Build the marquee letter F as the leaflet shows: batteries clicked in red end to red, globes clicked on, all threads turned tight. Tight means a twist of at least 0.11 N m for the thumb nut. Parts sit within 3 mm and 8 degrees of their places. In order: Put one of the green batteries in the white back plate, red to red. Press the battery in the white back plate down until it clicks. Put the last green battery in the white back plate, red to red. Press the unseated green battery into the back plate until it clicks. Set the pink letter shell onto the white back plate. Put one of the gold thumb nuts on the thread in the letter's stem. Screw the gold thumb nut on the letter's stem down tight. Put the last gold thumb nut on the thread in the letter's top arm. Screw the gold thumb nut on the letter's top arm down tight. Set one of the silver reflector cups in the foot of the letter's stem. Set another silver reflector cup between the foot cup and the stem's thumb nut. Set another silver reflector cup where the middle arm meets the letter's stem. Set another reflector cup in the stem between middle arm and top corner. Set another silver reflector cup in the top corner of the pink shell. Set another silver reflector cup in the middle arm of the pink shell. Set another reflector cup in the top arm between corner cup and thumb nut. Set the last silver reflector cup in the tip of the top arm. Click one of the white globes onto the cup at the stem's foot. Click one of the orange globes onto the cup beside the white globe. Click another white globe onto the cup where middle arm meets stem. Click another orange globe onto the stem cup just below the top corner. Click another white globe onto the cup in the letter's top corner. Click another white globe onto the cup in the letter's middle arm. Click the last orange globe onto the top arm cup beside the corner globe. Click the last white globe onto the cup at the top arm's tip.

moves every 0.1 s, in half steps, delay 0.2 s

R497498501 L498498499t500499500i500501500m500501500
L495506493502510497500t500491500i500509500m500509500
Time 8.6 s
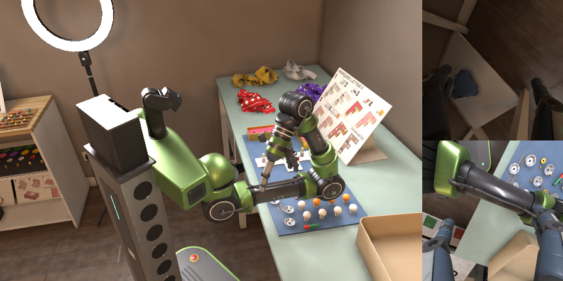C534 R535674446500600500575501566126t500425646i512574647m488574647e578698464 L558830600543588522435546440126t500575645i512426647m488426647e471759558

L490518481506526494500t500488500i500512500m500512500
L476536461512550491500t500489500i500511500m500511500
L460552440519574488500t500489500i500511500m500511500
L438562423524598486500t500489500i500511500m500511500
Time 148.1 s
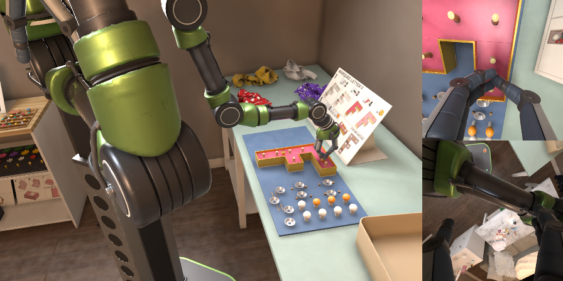C534 R445536356499600500589501455126t500425646i512574647m488574647e477560323 L596717525496600500600504508000t500506644i512498646m488498646e498643505

L498522499501506498500
L498522499500534500500
L498516499500566500500
L496516500499600502500t500490495i500509496m500509496
L496514500499622502500t500480488i500517491m500516491
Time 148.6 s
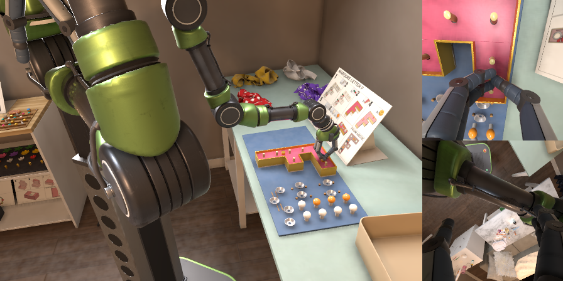C534 R444536356500600500589501455126t500425646i512574647m488574647e477560323 L596719525497600501600503499000t500506644i512497646m488498646e500642506

L496514500497638501500t500476484i500521488m500521488
L498512499498646499500i500519489m500518489
L498512499497650498500t500480488i500517491m500517491
L497510498497650501500t500484491i500514493m500514493
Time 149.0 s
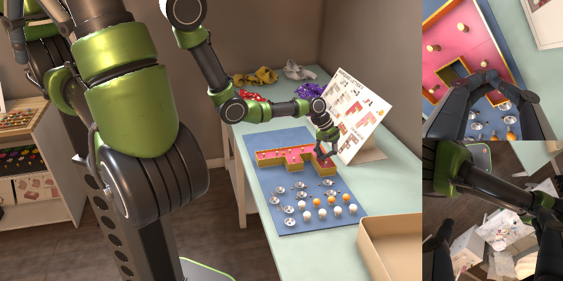C534 R445536355500600500589501455126t500425646i512574647m488574647e478560323 L596719525497600503578505438000t500503642i512500644m488501644e506640510

L497510498497650501500t500488494i500511495m500511495
L497510498498650503500t500492496i500508497m500507497
L494510499499652502500t500495499i500505499m500504499
L494510499501652503500t500497500i500503500m500502500
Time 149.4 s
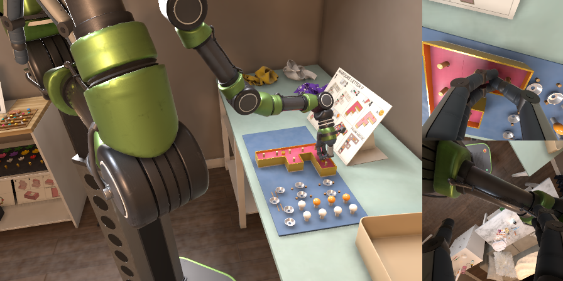C534 R444536355500600500589500455126t500425646i512574647m488574647e478560323 L596719525501600505507505400000t500503642i512500644m488502644e520633514

L493510500501650503500i500503499m500501500
L492512502501650503500t500496498i500504498m500502499
L492512502499650502500t500495498m500503499
L492512502499650502500i500506498m500504499
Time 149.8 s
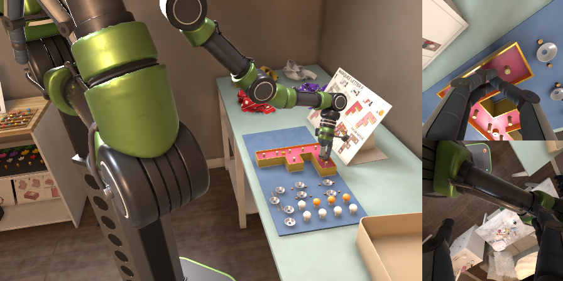C534 R444536355500600500589501455126t500425646i512574647m488574647e477560323 L596719525505600504431507428000t500504643i512499645m488501644e532624515

L494510503501650503500t500499501i500502500m500501501
L494512503502650504500
L495512504502650504500i500501499m500499500
L495512504502652504500t500498500i500502498
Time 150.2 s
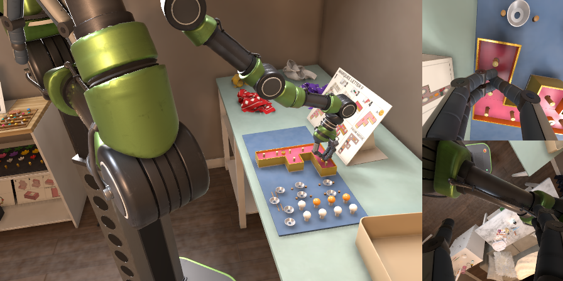C534 R444536355500600500589501455126t500425646i512574647m488574647e477560323 L596719525507600499400507503000t500504643i512499646m488501644e534624510

L495512504504652505500i500504498m500502499
L497512505505652503500t500497499i500505498m500504499
L500512504503650502500t500496499i500506498
L500512504502650501500m500505499
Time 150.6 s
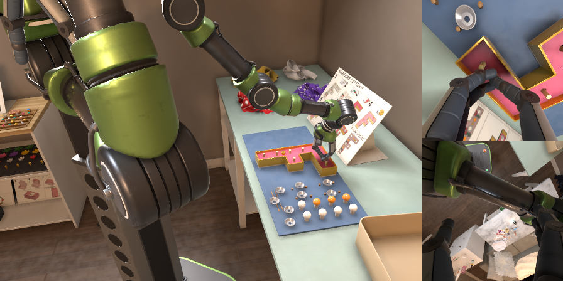C534 R444536355500600500589501455126t500425646i512574647m488574647e478560323 L596719525503600496435505576000t500503643i512498646m488500644e525631505

L501512503502650501500t500495498i500507497
L501512503503650499500t500494497m500505498
L502512501501650498500t500493497i500507497m500505498
L502512501501646498500t500492497i500508496m500506498
